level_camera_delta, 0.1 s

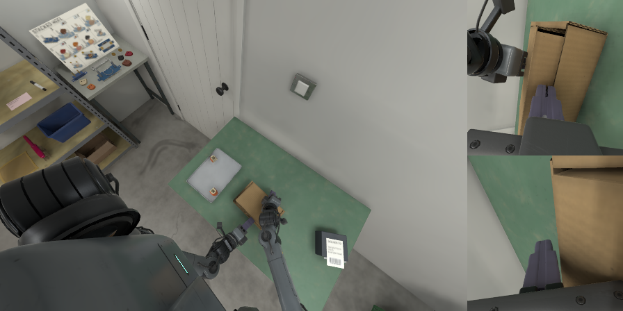R 209 921 166, 28 69 67, -47 70 -53, 0. L 85 904 29, 69 39 61, -27 92 -28, 1. Base. Camera 986, 0 92 39, 100 0 0

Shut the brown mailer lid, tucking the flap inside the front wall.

R500505498504501499500 L493495492500500499505 B500500500
